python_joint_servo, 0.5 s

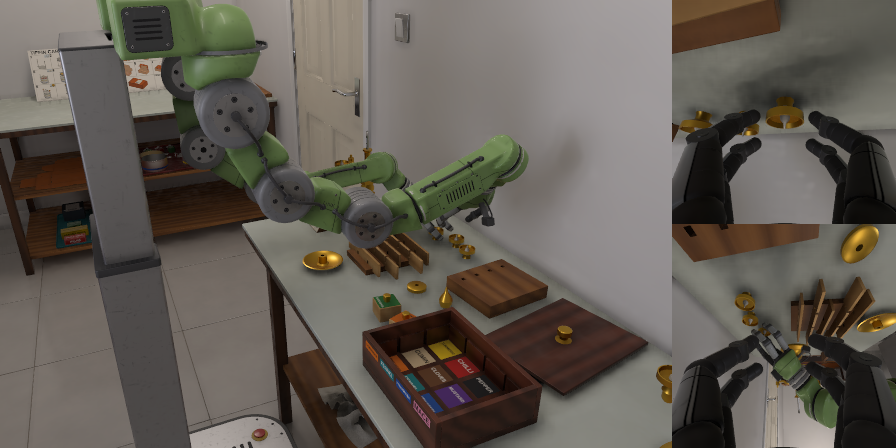R joints 6 27 23 62 97 -138 -115, 614 -87 942, 4 67 -74, -100 5 0, 54, tips 18 -35 147, 18 35 147, -18 34 146, -18 -34 146. L joints -9 4 34 58 21 -64 -78, 696 91 817, 65 -16 -74, 23 97 0, 53, tips 18 35 147, 18 -34 146, -18 -35 146, -18 35 147. Torso joints 693. Base. Camera -123 -1127 1495, 35 84 -42, 92 -40 -2
right.servo_j([0.108, 0.466, 0.408, 1.084, 1.696, -2.413, -1.999])
right.gripper.move(0.054)
right.move_thumb(0.018, -0.035, 0.147)
right.move_index(0.018, 0.035, 0.147)
right.move_middle(-0.018, 0.034, 0.146)
right.move_ring(-0.018, -0.034, 0.146)
left.servo_j([-0.149, 0.078, 0.601, 1.014, 0.374, -1.119, -1.369])
left.gripper.move(0.053)
left.move_thumb(0.018, 0.035, 0.147)
left.move_index(0.018, -0.034, 0.146)
left.move_middle(-0.018, -0.035, 0.146)
left.move_ring(-0.018, 0.035, 0.147)
torso.move(0.693)
base.move(0.000, 0.000, 0.000)

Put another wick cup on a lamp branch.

right.move_index(0.018, 0.035, 0.146)
right.move_middle(-0.018, 0.035, 0.146)
right.move_ring(-0.018, -0.035, 0.146)
left.servo_j([-0.149, 0.077, 0.601, 1.015, 0.373, -1.119, -1.370])
left.gripper.move(0.023)
left.move_thumb(0.018, 0.021, 0.147)
left.move_index(0.018, -0.021, 0.146)
left.move_middle(-0.018, -0.021, 0.146)
left.move_ring(-0.018, 0.021, 0.147)
